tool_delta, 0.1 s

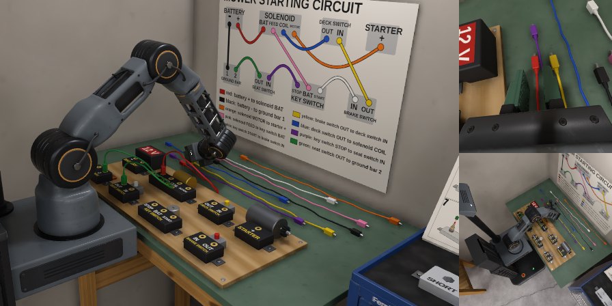R -98 545 1430, -50 49 71, 82 -1 58, 22. Base. Camera 1448, 2 35 94, 100 -4 0

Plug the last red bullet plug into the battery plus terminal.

R506498529501500500500
